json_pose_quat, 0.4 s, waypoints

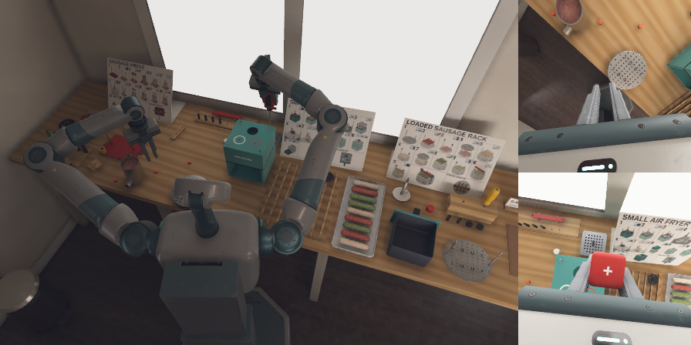R 751 -186 381, 36 -11 -93, -31 -95 -1, 42. L 490 306 318, 0 0 -100, 55 -83 0, 21. Base. Camera -501 -205 1446, 62 4 -78, 2 -100 -4
{"right": {"position": [0.751, -0.186, 0.381], "rotation": [0.026, 0.969, -0.155, 0.191], "gripper": 0.042}, "left": {"position": [0.490, 0.306, 0.318], "rotation": [0.000, -0.958, -0.288, -0.001], "gripper": 0.021}, "base": [0.000, 0.000, 0.000]}

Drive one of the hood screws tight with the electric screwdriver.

{"right": {"position": [0.749, -0.187, 0.376], "gripper": 0.032}, "left": {"position": [0.489, 0.305, 0.318]}}
